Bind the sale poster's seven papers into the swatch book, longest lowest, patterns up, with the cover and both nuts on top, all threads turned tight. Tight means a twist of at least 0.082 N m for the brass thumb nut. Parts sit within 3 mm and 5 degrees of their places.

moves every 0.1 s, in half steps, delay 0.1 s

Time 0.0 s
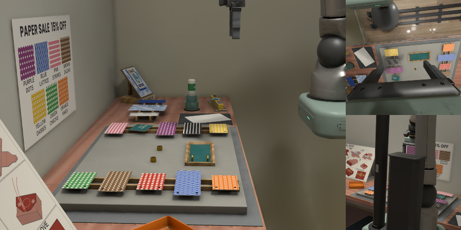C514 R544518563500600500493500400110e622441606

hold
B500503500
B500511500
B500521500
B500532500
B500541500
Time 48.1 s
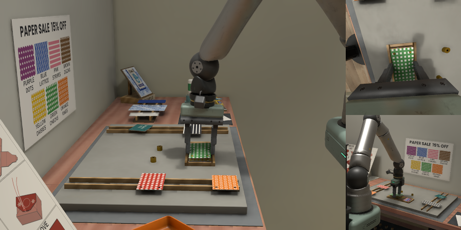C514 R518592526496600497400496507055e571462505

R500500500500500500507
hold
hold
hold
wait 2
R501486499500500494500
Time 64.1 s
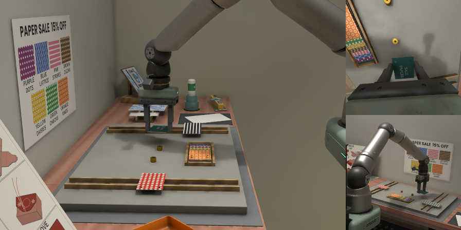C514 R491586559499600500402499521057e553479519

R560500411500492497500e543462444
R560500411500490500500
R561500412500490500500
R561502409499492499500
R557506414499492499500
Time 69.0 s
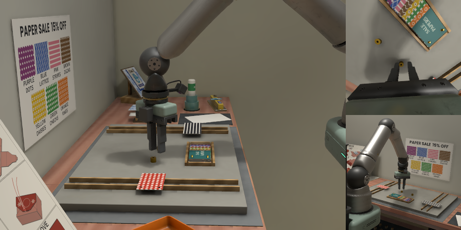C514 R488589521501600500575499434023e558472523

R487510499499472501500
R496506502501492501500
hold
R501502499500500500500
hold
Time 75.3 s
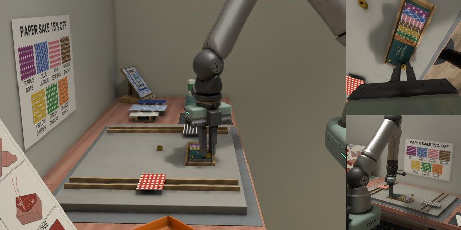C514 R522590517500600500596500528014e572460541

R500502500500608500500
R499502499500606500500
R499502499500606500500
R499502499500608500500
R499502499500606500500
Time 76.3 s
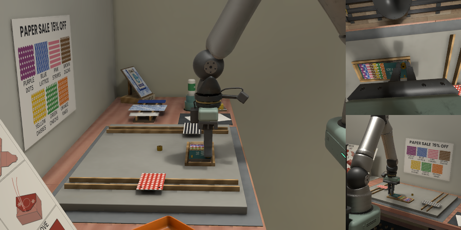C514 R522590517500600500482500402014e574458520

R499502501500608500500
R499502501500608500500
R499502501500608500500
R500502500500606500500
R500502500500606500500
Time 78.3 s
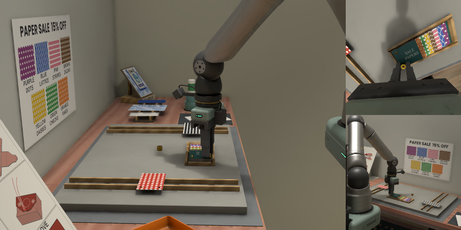C514 R522590517500600500546500589014e577469481

R500502500500500500507
R500502500
hold
R500500500500474500500
R500498500500432500500
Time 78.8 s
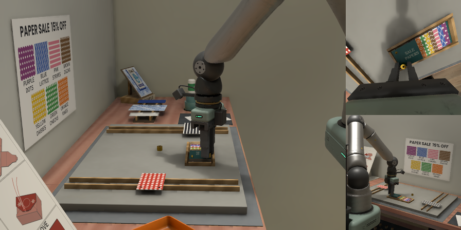C514 R522591517500600500544500590021e577469481

R500498500500402500500
R500498500500394500500
R500500500501394499500
R500500500500394500500
R501500499500392500500
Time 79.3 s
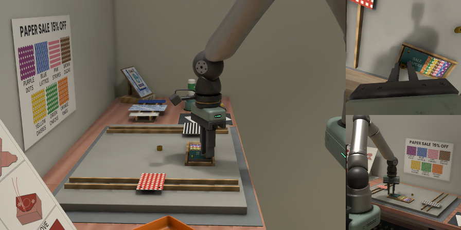C514 R522591517500600500455500589021e576464491

R500498500500392500500
R500500500500394500500
R500500500500394500500
R500500500500394500500
R500500500499394499500
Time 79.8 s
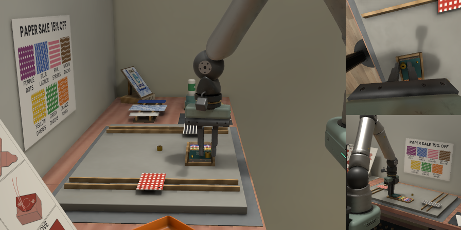C514 R522590517500600500400500508021e575460502

R500500500499394499500
R500500500500394500500
R500500500500394500500
R501500501500392500500
R500500500500394500500
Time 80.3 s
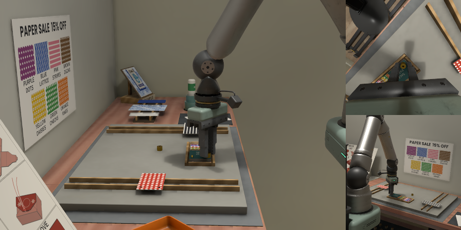C514 R522590517500600500441500420021e574458513

R500500500500394500500
R500500500500394500500
R501500501500394500500
R500500500500394500500
R500500500500394500500
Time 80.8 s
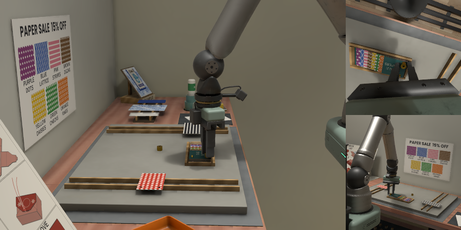C514 R522590517500600500538500407021e574458523

R500500500500394500500
R500500500500392500500
R500502500500394500500
R500502500500394500500
R500500500500394500500
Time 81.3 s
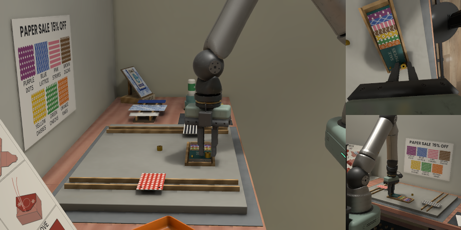C514 R522591517500600500599500483021e573459533

R499498501500394500500
R500500500500394500500
R500502500500394500500
R500500500500394500500
R500500500500392500500e496512534
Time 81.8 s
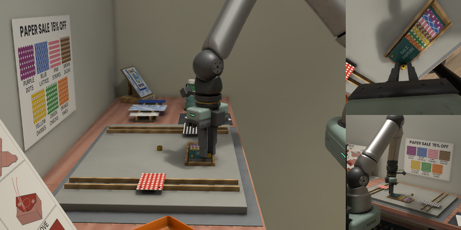C514 R522591517500600500566500575021e572461544

R500500500500394500500
R501500499500394500500
R500500500500394500500
R500500500500394500500
R499500499500418500500
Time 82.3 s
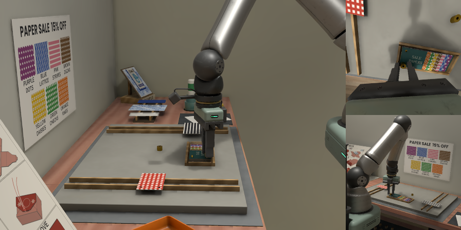C514 R522590517500600500471500596021e571466554

R500502500500460500500
hold
R500500500
hold
R500500500500500500493
hold
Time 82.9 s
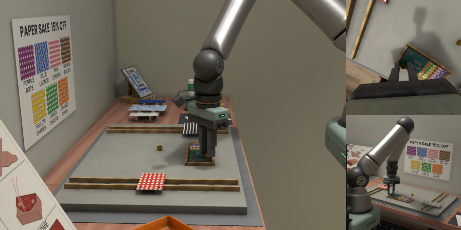C514 R522590517500600500446500584021e570468559

R500500500500500500494
hold
R500500500499526499500
R500502500499568499500
R500504500500598500500
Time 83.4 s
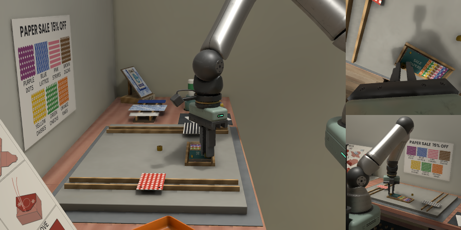C514 R522590517500600500459500591014e570468558

R500504500500606500500
R500504500500606500500
R500504500500606500500
R500504500500608500500
R500504500500608500500
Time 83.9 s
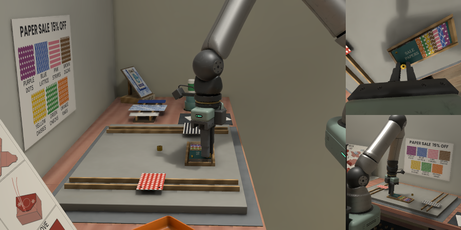C514 R522591517500600500554500584014e571462547

R500504500501608499500
R500504500501606499500
R500504500500606500500
R501504499500608500500
R500504500500608500500
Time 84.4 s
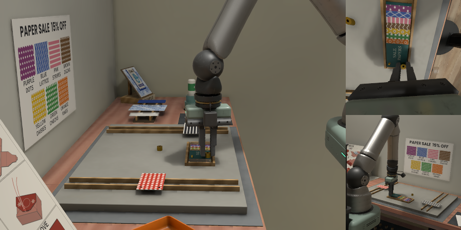C514 R522591517500600500600500498014e572459536

R500504500500606500500
R500504500500606500500
R500504500500608500500
R500504500501608499500
R499504499501608499500
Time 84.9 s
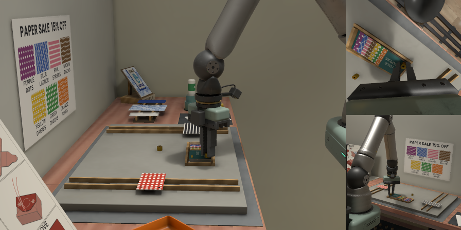C514 R522591517500600500550500414014e573458526

R499504499500606500500
R499504499500606500500
R500504500500608500500
R500504500500608500500
R500504500500606500500
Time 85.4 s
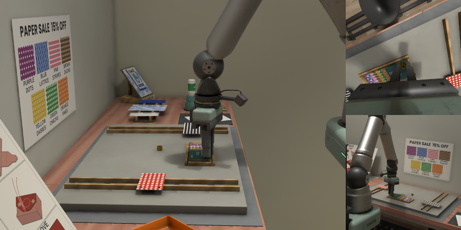C514 R522591517500600500453500412014e574458516

R499504501500606500500
R499504501500608500500
R499504501500608500500
R500504500500608500500
R500504500500608500500
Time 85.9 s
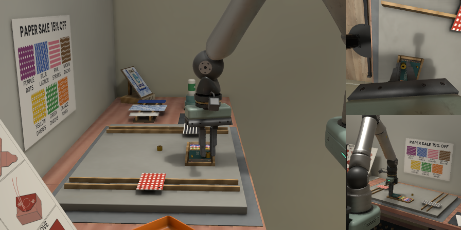C514 R522591517500600499400500494014e575459506

R500504500501606499500
R500504500501606499500
R500504500500606500500
R500504500500608500500
R500504500501608499500
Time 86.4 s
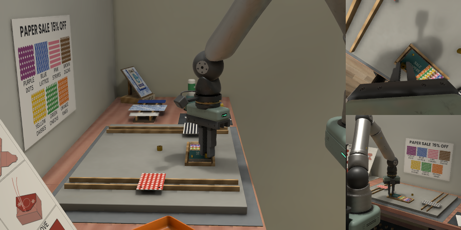C514 R522591517500600500442500582014e576462495

R500504500501606499500
R501504501500606500500
R501504501500608500500
R500504500500584500500
R501502499500540500500
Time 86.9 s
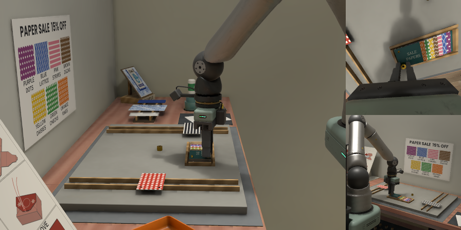C514 R522591517500600500537500593014e576468483

hold
hold
R500502500501498499510
R500502500501498499506
R500502500500500500500
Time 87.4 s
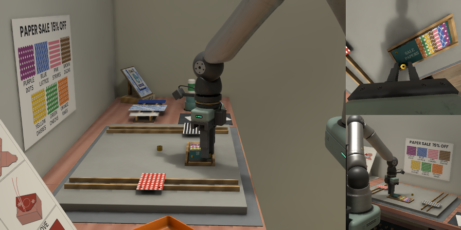C514 R522591517500600500546500589021e577469481

hold
R500500500500492500500
R500500500500454500500
R500498500500414500500
R500498500500396500500
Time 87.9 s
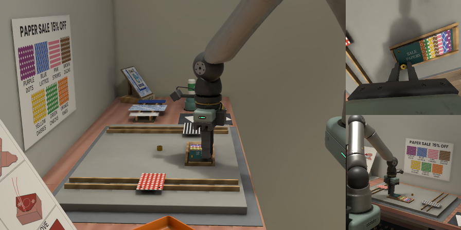C514 R522591517500600500524500597020e576468483

R500498500500394500500
R500500500500394500500
R500500500500394500500
R500500500500394500500
R500500500500392500500
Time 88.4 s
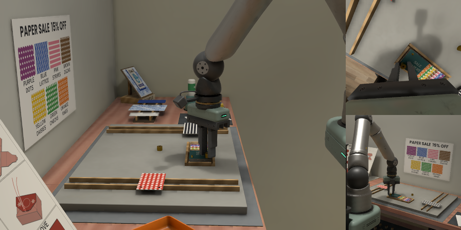C514 R522591517500600500430500572020e576463494

R501500499500392500500
R500500500500394500500
R500500500500394500500
R500500500500394500500
R503500500501394499500
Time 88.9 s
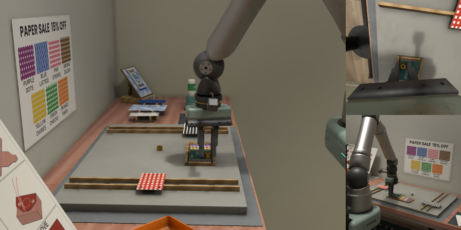C514 R522591516499600500403499478020e575459506

R500500500501394499500
R500500500500394500500
R499500501499394499500
R501500501499394499500
R500500500500394500500
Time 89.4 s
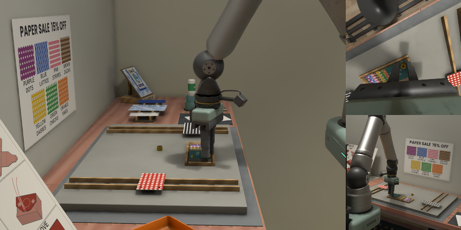C514 R522591517500600500468500405020e574458516

R500500500500392500500
R500500500500392500500
R500500500500394500500
R500500500500394500500
R500500500500394500500
